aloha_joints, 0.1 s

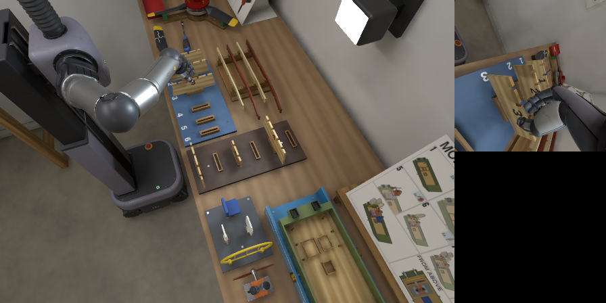R joints 135 60 41 133 -81 -34 -38, 405 -85 92, 39 -10 -92, -2 99 -12, 16, tips 13 26 104, 18 55 104, 4 54 102, -10 59 102. Torso joints 767. Base. Camera 333 -822 843, 12 46 -88, 95 -32 -4
[2.364, 1.048, 0.711, 2.320, -1.412, -0.590, -0.656, 0.20, 0.013, 0.026, 0.104, 0.018, 0.055, 0.104, 0.004, 0.054, 0.102, -0.010, 0.059, 0.102, 0.767, 0.000, 0.000, 0.000]

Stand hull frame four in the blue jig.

[2.441, 1.126, 0.706, 2.282, -1.423, -0.682, -0.574, 0.26, 0.013, 0.022, 0.105, 0.018, 0.056, 0.104, 0.004, 0.056, 0.105, -0.010, 0.057, 0.102, 0.767, 0.000, 0.000, 0.000]
